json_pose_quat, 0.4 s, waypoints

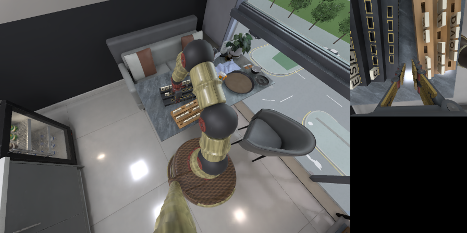R 593 -26 123, 0 0 -100, -99 -11 0, 19. Base. Camera 38 172 1017, 41 -14 -90, -31 -95 0
{"arm": {"position": [0.593, -0.026, 0.123], "rotation": [0.001, -0.744, 0.668, -0.002], "gripper": 0.019}, "base": [0.000, 0.000, 0.000]}

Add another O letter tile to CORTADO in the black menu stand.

{"arm": {"position": [0.451, -0.085, 0.107], "rotation": [-0.003, -0.769, 0.639, 0.001]}}
